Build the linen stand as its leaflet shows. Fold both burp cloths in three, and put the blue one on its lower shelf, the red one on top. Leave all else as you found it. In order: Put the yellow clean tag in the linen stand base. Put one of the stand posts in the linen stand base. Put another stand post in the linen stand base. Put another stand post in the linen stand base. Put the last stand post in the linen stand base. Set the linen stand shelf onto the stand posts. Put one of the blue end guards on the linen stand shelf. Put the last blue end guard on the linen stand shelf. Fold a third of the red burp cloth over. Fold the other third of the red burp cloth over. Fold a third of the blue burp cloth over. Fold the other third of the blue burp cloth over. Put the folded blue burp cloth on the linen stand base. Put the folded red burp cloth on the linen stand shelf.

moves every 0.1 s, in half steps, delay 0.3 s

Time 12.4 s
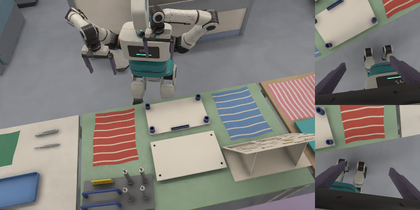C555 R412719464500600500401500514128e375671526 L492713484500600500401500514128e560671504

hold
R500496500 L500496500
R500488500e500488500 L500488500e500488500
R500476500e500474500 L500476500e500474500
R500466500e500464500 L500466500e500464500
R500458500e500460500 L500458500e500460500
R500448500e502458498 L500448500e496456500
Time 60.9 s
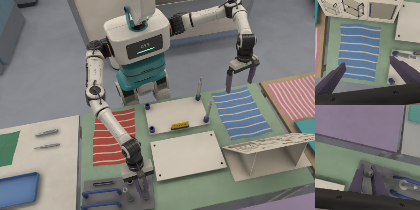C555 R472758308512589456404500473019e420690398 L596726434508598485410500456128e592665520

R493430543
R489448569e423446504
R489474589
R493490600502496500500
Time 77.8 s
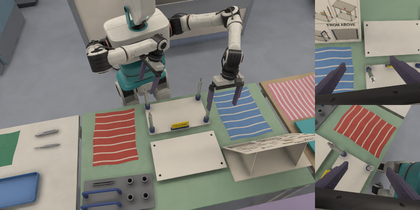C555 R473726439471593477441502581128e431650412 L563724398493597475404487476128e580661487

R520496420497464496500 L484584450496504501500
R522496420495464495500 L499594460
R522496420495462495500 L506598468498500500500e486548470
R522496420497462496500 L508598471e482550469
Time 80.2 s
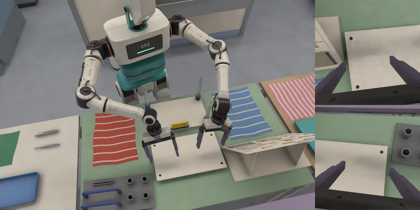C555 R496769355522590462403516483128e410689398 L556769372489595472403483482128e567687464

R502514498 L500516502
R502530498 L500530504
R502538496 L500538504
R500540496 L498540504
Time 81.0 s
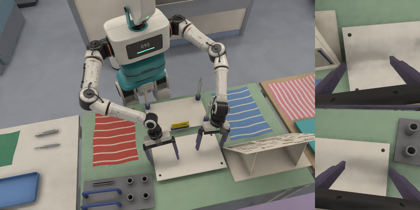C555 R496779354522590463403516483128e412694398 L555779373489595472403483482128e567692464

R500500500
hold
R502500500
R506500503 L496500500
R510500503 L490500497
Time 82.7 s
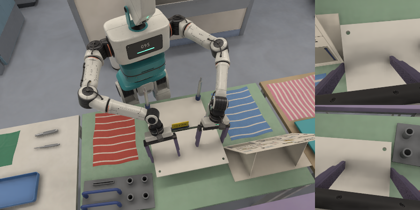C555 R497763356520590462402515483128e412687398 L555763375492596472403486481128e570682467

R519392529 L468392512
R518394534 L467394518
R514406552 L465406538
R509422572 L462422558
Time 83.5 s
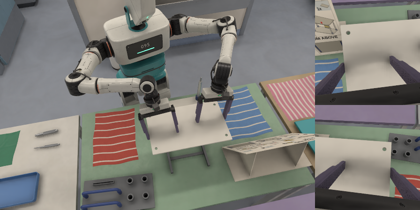C555 R494726373520590462402514484128e406668401 L552726392492596472403486481128e578663483

R502494609 L461492598
R500494609 L461492598
R500494609 L464494596
R501496607 L464496596
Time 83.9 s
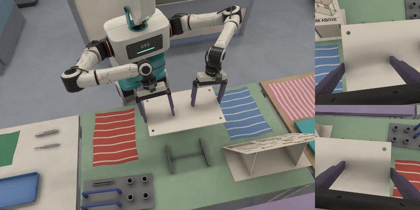C555 R490725395520590461402514484128e404665402 L548725414492596472403486480128e587662500

R502500597 L467500587
R504508581 L469508573
R508522549 L475520541
R513528522 L480528512
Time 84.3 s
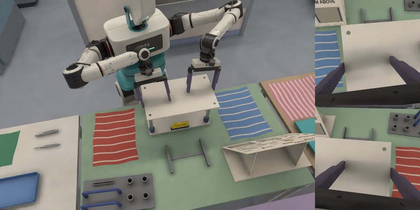C555 R486725416520590461402514484128e409661403 L544725435492596472403486481128e592665516

R515520508 L482520498
hold
hold
hold
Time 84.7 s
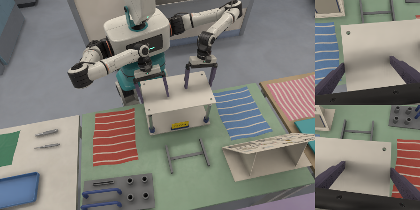C555 R485731422520590462402514484128e413662403 L543731441492596472403486481128e593669520

hold
hold
R515496506501496494500
R516498504499496494500 L482496496496504503500
R516500504 L482498496
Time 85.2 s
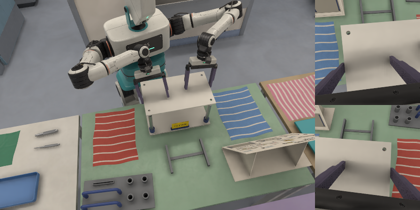C555 R485731422519590462402514484128e413662403 L543731441491596473403486481128e593669520

R516502504 L482502498
R515504506 L482506498
R515506506 L482506496
R516506504 L482506496
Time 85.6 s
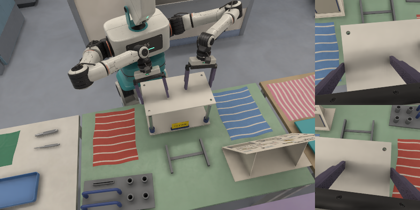C555 R485732422520590461403515483128e412663402 L543732441492596472403486481128e593669520

R516504504 L482504496
R516504504 L482504496
R515506506 L482506496
R515506506 L484506496
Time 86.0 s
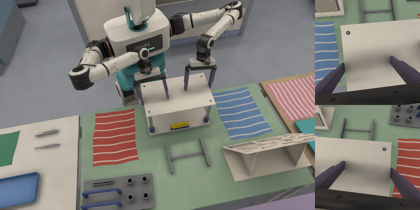C555 R485734422520590461403515483128e413664402 L543734441492596472403486481128e594670520

R516504504 L484506496
R516504504 L482506498
R515506506 L482506498
R515506506 L482506498
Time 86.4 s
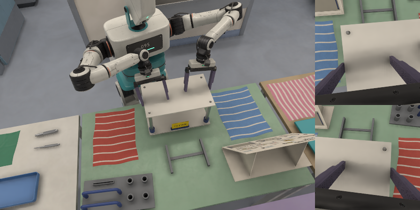C555 R485736422520590461403515483128e413665402 L543736441492596472403486481128e594670520

R516506504 L484504496
R516506504 L484504496
R516504504 L482506496
R515502506 L482504498
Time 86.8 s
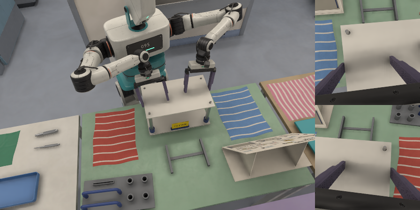C555 R485739422520590461403515483128e414666401 L543738441492596472403486481128e594671519

hold
hold
R516498504 L482496496497502506500
hold
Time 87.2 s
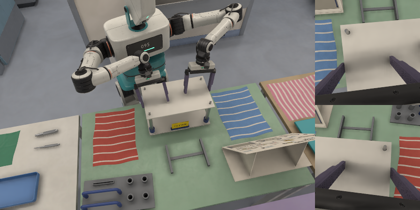C555 R485740422520590461403515483128e414667401 L543740441492596472403486481128e594672519

hold
R502488502 L498488500
R490474501 L510474501
R484442498 L514444502e497484522
R485414494500502498460 L512420501500498502460
R475414475499510494460 L522418503502488502460
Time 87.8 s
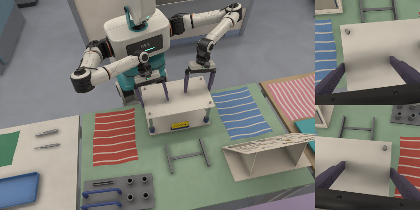C555 R484737422522590462403516482128e411666401 L544737441490595471403484482128e595672522

R462432453500520488460 L533430506504476502460
R453462438500528484500e412504513 L539454507506468503500
R448488431498532484460e416518514 L539476509508466503500
R448498429498532484460e420530514 L541488507507466505460
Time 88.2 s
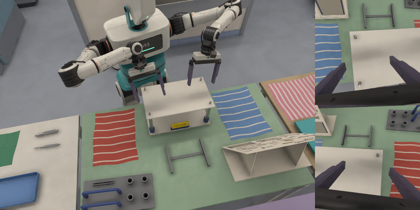C555 R479720416524588460403522489124e398660404 L549720442491595470405483473128e593668525

R448500429498532484460e421530518 L543494507505466505460
R446500429496532481460 L541496509506466503460
R446500429496532481471 L539496509506466503460
R446502429498534484500 L539496507506466503460
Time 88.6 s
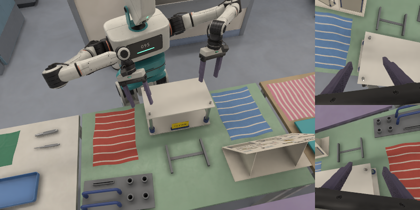C555 R467718401525585453407535513071e379666407 L558717444495596473416481448088e593668528

R446504429498534484500 L541496509508464503478e499496508
R446510429498532482500 L541496509507466505500e499494508
R446516429498532482500 L539496509506466503500
R446522431498532482500 L539496509506466503500
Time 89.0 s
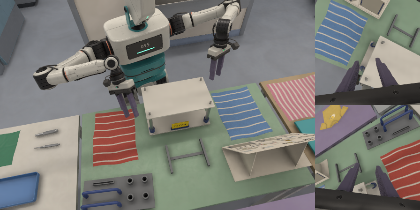C555 R456719385524581446419547534048e365674413 L567716446499597477434482427048e593668530

R446528431498532484500 L541496509505466505500
R446534431498532484500 L539496509505464505500
R446542429496532481500 L539496509506464503500
R444550430496532481500 L539496509506466503500
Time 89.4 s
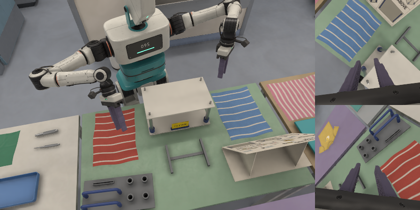C555 R444724369521577440437558552042e356681420 L576715448500598481456483412039e593668531

R444554430498532482500 L539496509508466503500
R446556431498532482500 L539496509508466503500
R446558431498532482500 L539496509506466503500
R446558431498532482500 L537496509506466503500
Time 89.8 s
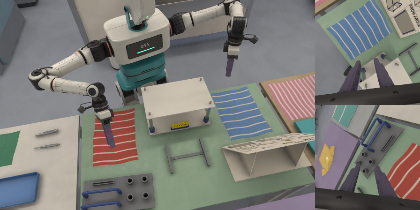C555 R432735353516574434460566564042e351687424 L585714450502599487482487402039e593668531

R450558429498530484500 L537496509505468505500e496490498
R465564427498522488500e517508478 L531498508506472503500
R481568427499514492500e530506468 L524496505504478500500
R496560437499506496500 L512498501502488500500
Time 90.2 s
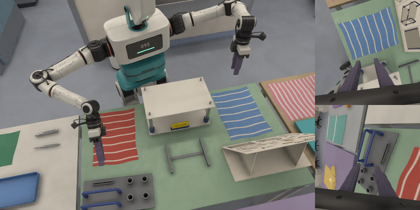C555 R420748337509572431486570570042e351690424 L593713452501600492508491401039e593667530

R504548452 L504500500
R507524475
R505506493
hold
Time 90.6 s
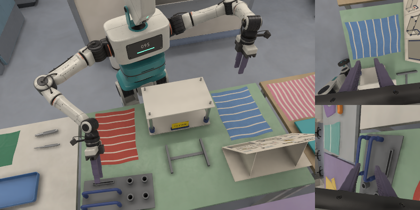C555 R417761323507571430493571571042e357692418 L596713453501600494519494402039e593667529

hold
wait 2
R501512488500500500488
R501524476
R498532468
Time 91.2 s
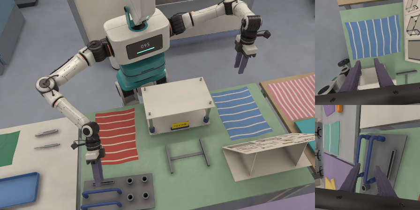C555 R418762322507571430493571570042e358693417 L596713453501600493519493402039e593667529

R498534466
R500534470
R499526474500500500500
R498514486
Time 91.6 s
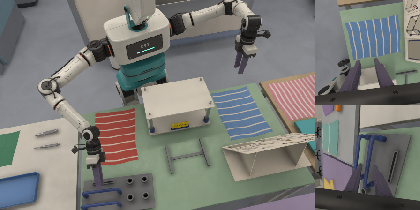C555 R417767317507571430493571570030e363695413 L596713453501600493519493402039e593667530

R500504496
hold
R500498500500500500470
hold
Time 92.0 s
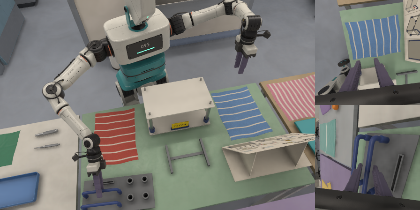C555 R417772312507571430493570571030e365697411 L596713453501600493519493402039e593667530

hold
R500500500
hold
hold
hold
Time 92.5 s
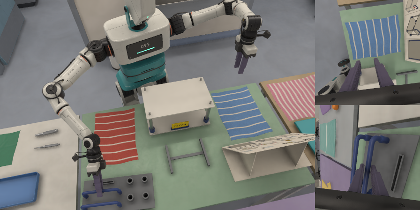C555 R417772312507571430493570571013e365697411 L596713453501600493519493402039e593667530

hold
R500474500
R500444502
R497418512
R497406526
R495402538e466466528 Le500500502
